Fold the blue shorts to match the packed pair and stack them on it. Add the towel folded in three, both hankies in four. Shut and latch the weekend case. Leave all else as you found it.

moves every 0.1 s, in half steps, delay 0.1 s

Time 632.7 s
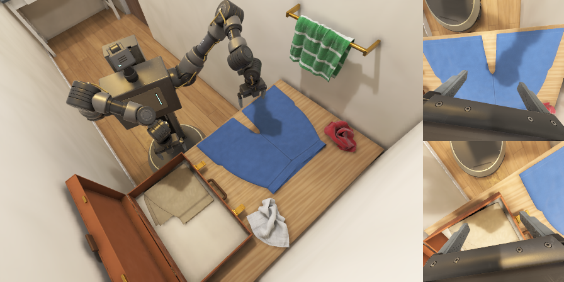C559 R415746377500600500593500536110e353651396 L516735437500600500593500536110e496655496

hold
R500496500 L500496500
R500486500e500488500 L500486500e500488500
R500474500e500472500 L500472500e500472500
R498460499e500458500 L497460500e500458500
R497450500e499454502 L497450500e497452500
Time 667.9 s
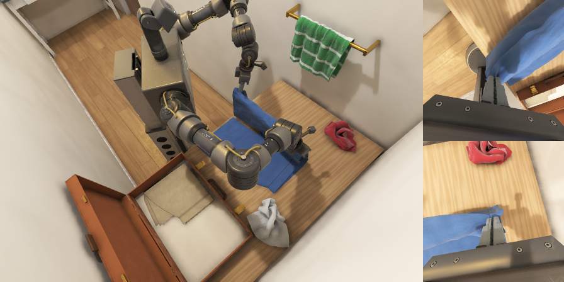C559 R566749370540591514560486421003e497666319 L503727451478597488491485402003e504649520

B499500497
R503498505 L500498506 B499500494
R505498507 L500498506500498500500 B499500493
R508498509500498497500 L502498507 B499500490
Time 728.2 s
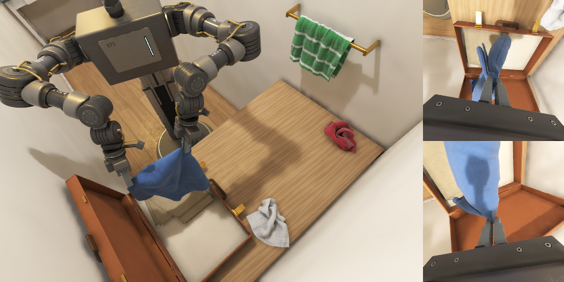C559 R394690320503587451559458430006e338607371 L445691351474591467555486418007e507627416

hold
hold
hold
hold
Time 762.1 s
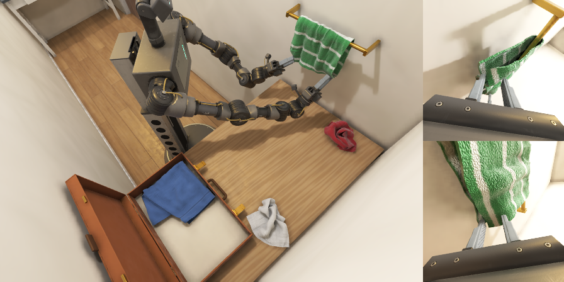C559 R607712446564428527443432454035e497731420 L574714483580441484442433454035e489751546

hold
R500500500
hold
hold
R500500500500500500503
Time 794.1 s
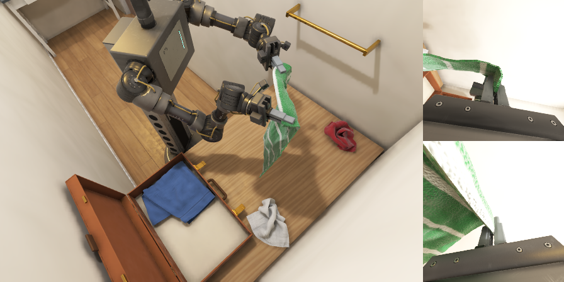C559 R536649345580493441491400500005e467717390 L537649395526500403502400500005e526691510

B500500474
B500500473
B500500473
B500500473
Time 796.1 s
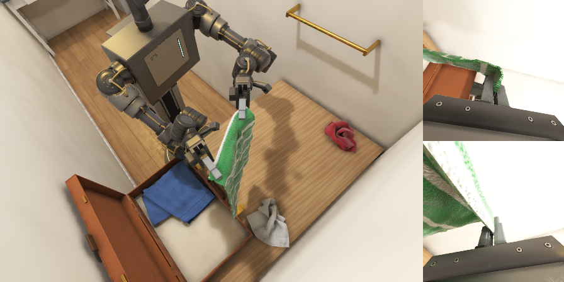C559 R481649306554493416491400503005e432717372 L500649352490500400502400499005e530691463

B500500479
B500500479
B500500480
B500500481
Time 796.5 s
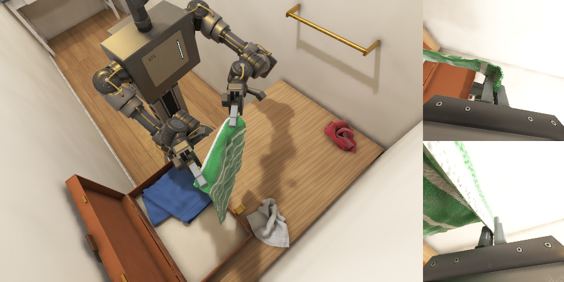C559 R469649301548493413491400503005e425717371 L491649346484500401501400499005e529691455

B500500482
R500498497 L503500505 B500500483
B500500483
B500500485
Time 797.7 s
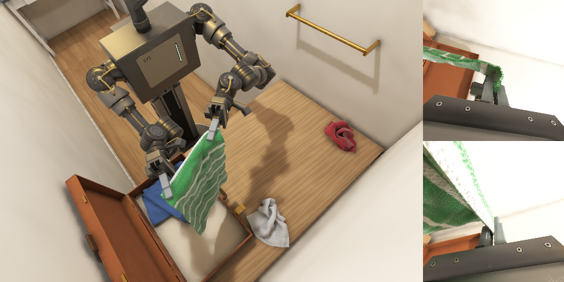C559 R447649294537493407492400504005e412717368 L474649336472500404501400499005e525691439

B500500494
B500500495
B500500496
hold
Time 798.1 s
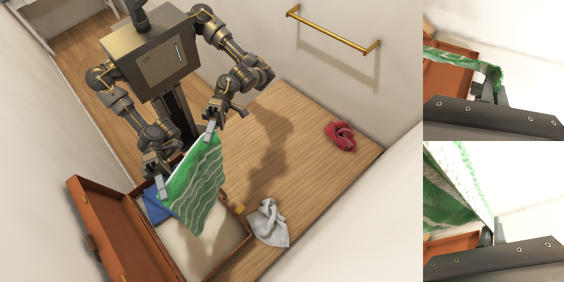C559 R444649293535493407492400505005e410717368 L471649335470500405501400499005e525691437

hold
B500500499
B501500497
B503500493
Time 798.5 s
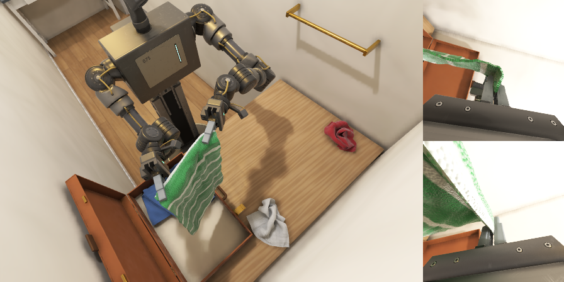C559 R443649293535493406492400505005e409717368 L471649334469500405501400499005e525691436

B506500489
B508500486
B510500483
B511500481
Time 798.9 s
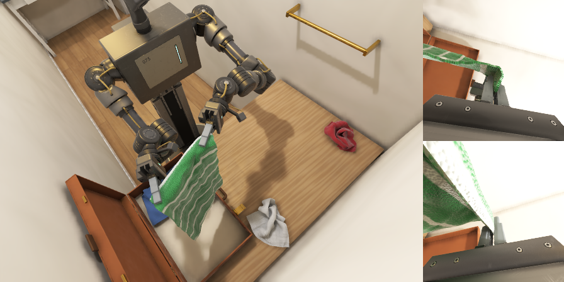C559 R439649290532493406492400505005e408717366 L468649331467500406501400499005e525691431

B512500479
L500498503502502501500 B512500478
R495500496 B513499477
B513499477
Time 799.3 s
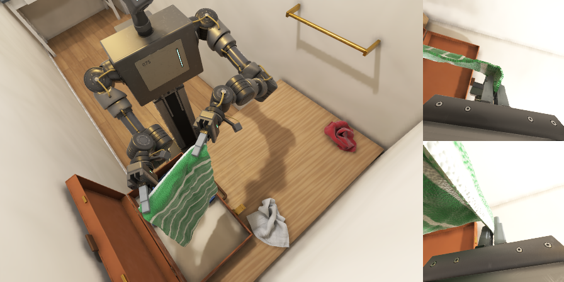C559 R431649284526493404492400505005e404717362 L462649323461501408501400499005e525691420

B513499477
B512499479
B511500481
B510500483
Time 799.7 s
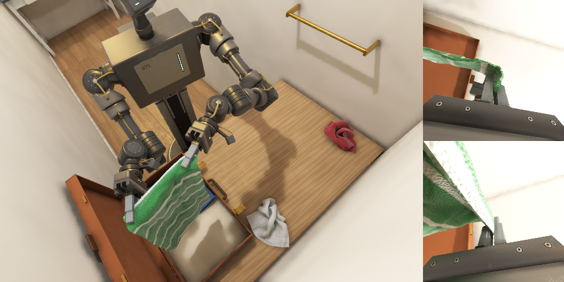C559 R421649278520493402493400506005e399717358 L455649315455501411501400498005e524691407

R498498499 B508500485
L505500504 B506500487
B504500491
L503498505 B503500495
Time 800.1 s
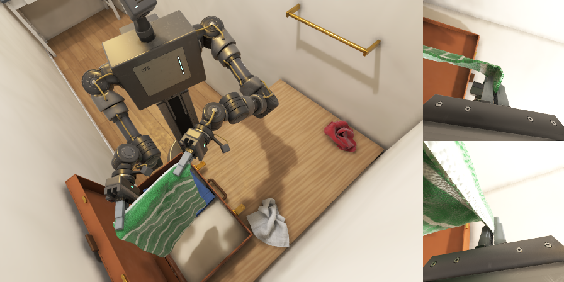C559 R414650275516493401493400506005e396717355 L450649310451501413501400498005e522691399

hold
hold
hold
hold
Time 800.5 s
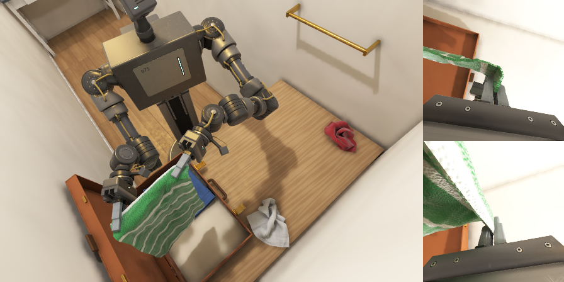C559 R413649274515493401493400506005e395717355 L449649309450501413501400498005e522691398

hold
R500500500500500500500 L500500500500500500500
hold
hold
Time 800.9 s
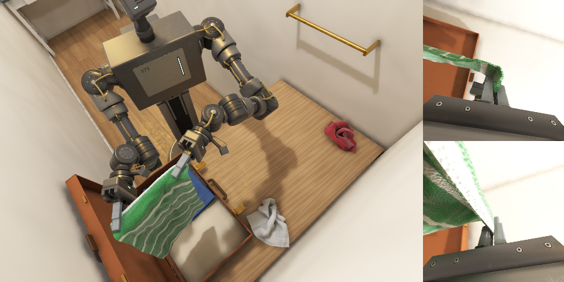C559 R413649274515493401493400506005e396717355 L449649309450501413501400498005e522691398

hold
hold
hold
hold
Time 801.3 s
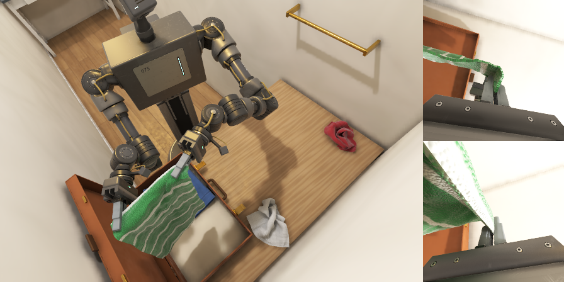C559 R413649274515493401493400506005e396717355 L449649309450501413501400498005e522691398

hold
hold
hold
hold
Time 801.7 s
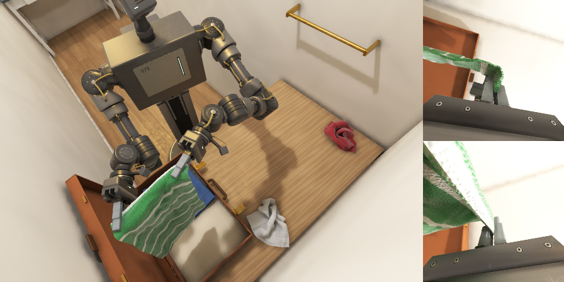C559 R413649274515493401493400506005e396717355 L449649309450501413501400498005e522691398

hold
hold
hold
hold
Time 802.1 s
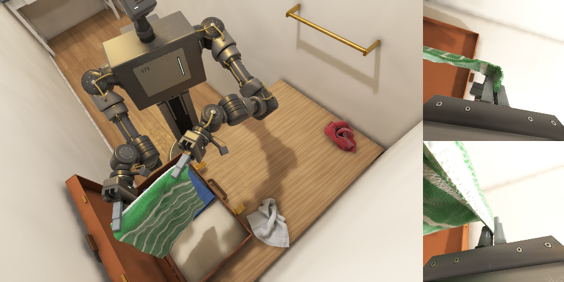C559 R413649274515493401493400506005e396717355 L449649309450501413501400498005e522691398

hold
R504500495 L507500498502498501500
R511502493502498501500 L515502492503494503500
R519506487505496504500 L524506484507488504500
R527508484506496508500 L532508478509484505500
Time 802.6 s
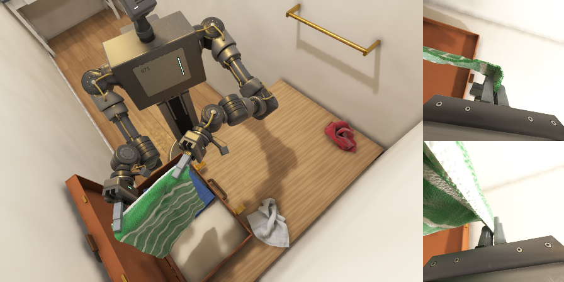C559 R414650274515494401493400505005e396717355 L450649308452502412502400497005e522690398

R534510479506496508500 L536510473512482505500
R537512479508494509500 L540514471512478505500
R538514477509492508500 L542516470513476506500
R537514479509492508500 L539516470513476506500
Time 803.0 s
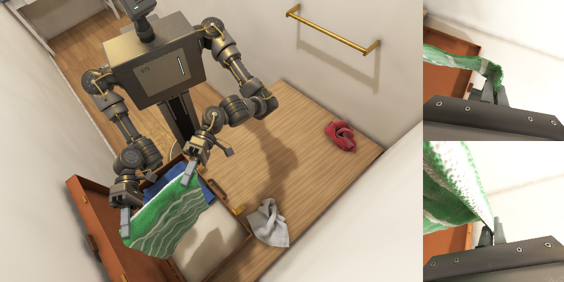C559 R420652270519499402498400500005e398715354 L456652303463507408505401491005e522689397

R534516479509494508500 L537514471513478506500
R532516480508494509500 L537516471513476506500
R531516482509492511500 L536518473513476506500
R531518482511492509500 L532518475513476506500
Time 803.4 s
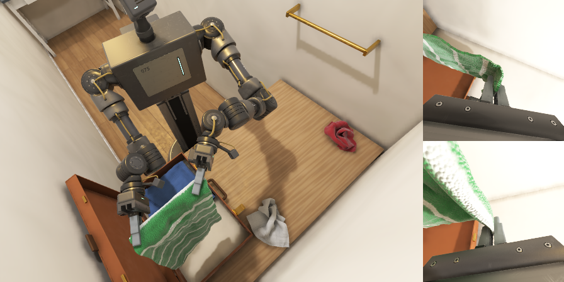C559 R427655265523507403503400494005e399712353 L464655297477514404511402483005e520687395

R527518481509492508500 L529518478512476505500
R524520481509494508500 L528520479512476505500
R523520483511494509500 L525520480515478504500
R523520483513494509500 L525520480517480504500
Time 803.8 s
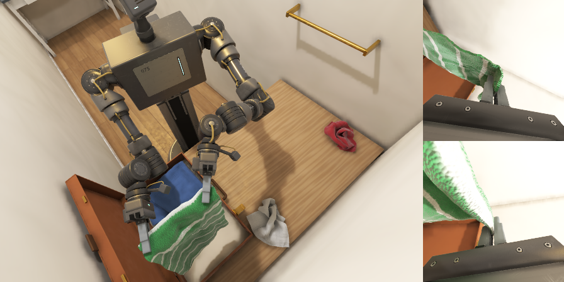C559 R432659261527514405509401488005e401710353 L470659292493521403517404478005e517685393

R521522481513492509500 L524522481517480501500
R520522483513492509500 L523526483517478501500
R519524484513494509500 L521526484518478500500
R519526484512494508500 L520526486518480500500
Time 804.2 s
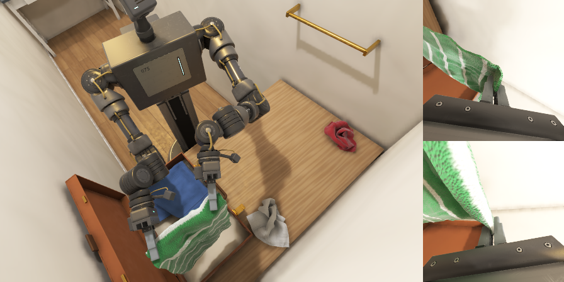C559 R437663258530524408516403480005e403707351 L475663288506532405523407470005e512683389

R519528484512494508500 L520526486517480501500
R519528487515492507500 L519528487519480503500
R516526487515494507500 L518528489519478503500
R513528488513494509500 L516528490517478501500
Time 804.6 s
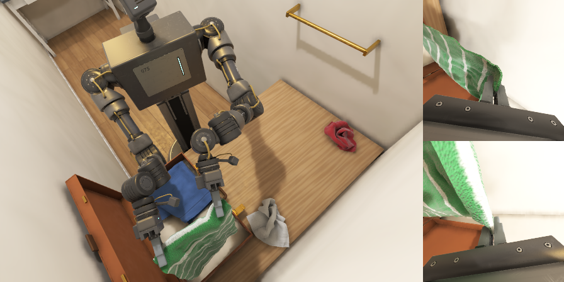C559 R441668254533534412521406472005e405704351 L479669285518543412528412462005e505680386

R510526488512494508500 L513524490516480500500
R511524491510494506500 L511522493514484502500
R510518495509496505500 L508518496512488502500
R505514497506498505500 L506512500507492501500
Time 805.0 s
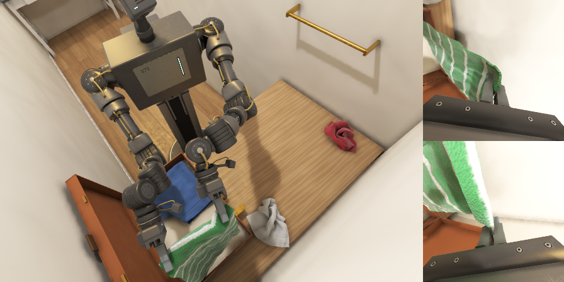C559 R443674252535542416527410466005e406701350 L482674283529553420534416457005e499676384

L504506501
R500502500 L502502501
hold
hold
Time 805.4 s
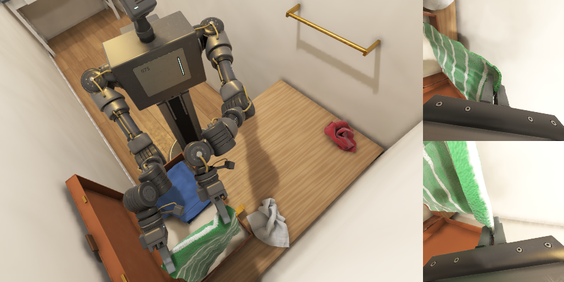C559 R444676251534545418529411464005e406700349 L483676282532555423536418456005e497676383

R500500500502500501500
hold
hold
hold
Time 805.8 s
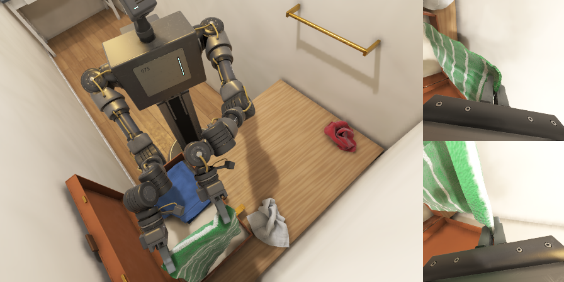C559 R444676251534546418529412463005e406700349 L483676282532555423536418456005e497676383

R499498502
hold
hold
hold
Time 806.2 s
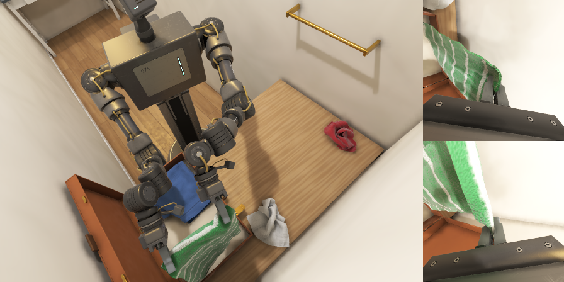C559 R444676251534546418529412463005e406700349 L483676282532555423536418456005e497676383

hold
hold
hold
hold
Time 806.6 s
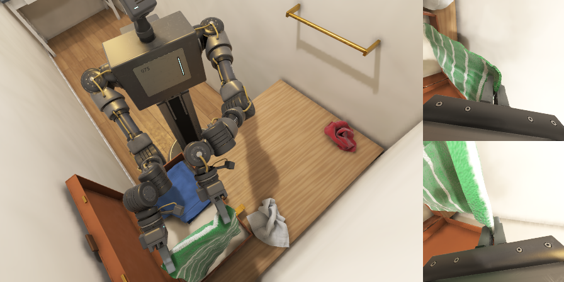C559 R444676251534546418529412463005e406700349 L483676282532555423536418456005e498676383

hold
R500506500 L500506500
R499514502502498501500 L499516502
R497526503 L497526503
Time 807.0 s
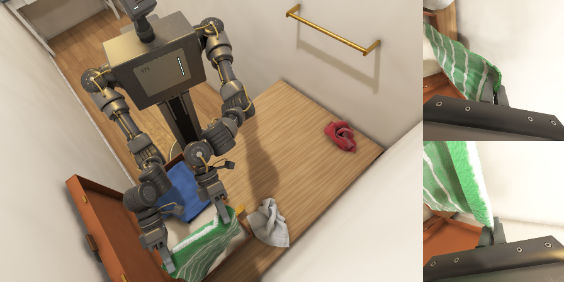C559 R444676251534546418529412463005e406700349 L483676282532555423536418456005e498676383

R498534506503500503500 L498532506
R495540509505500504500 L495538509
R491538511505500504500 L490540512
R486534517505500504500 L486534517
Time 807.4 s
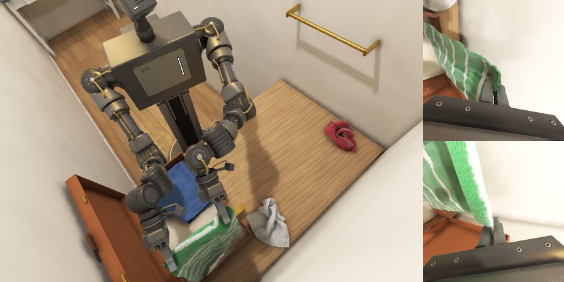C559 R443682252534547419531413462005e406704351 L482682283532555423536418456005e499680384

R481530523 L481530523
R475526529505500504500 L477524530
R474524533 L473524532
R474524533505500504500 L473524532
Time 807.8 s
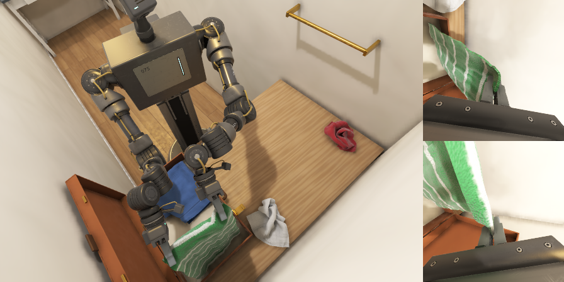C559 R440688256533550420532414460005e402710353 L479688288532555423536418456005e499687386

R475528529505500504500 L475528529
R478530526505500504500 L477530527
R478532526506500502500 L481532526
R479532524 L481534526
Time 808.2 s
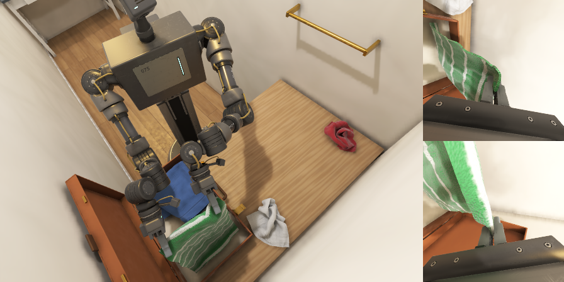C559 R435694263532552421534416458005e395716354 L474694294532555423536418456005e497694388

R479534524505500504500 L481534526
R482536524505500504500 L479534524
R479536524505500504500 L482536524
R481534523505500504500 L481536523
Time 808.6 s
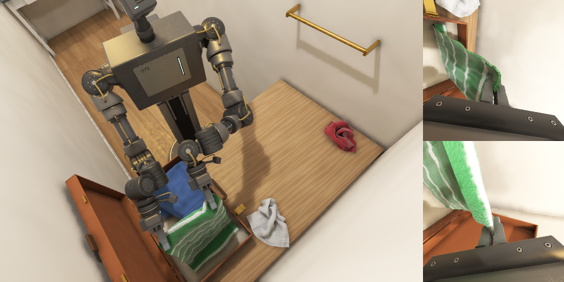C559 R431701268531555422535418456005e389721355 L470701299532555423536418456005e497700391

R479536524505500504500 L481536526
R481534526505500504500 L479534524502500501500
R479536524505500504500 L479534524503498503500
R479534524505500504500 L479536524506498502500
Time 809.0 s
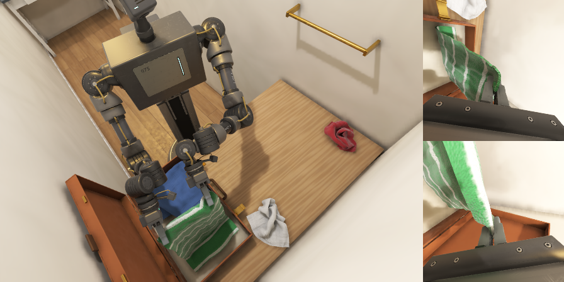C559 R427708272530557424537419454005e382726357 L466708304532555423536418456005e497704394

R479534524505500504500 L479534524
R481536526505500504500 L480534527503500503500
R479534524505500504500 L481532526503500503500
R482532524 L482532524
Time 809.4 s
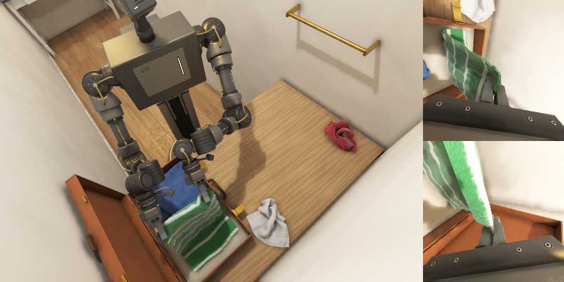C559 R423714277528560425539421452005e375730359 L462714308532557425537419454005e495709396

R483526520503500503500 L484528518503500503500
R487522515 L487522515
R491514511503500503500 L491516511503500503500
hold
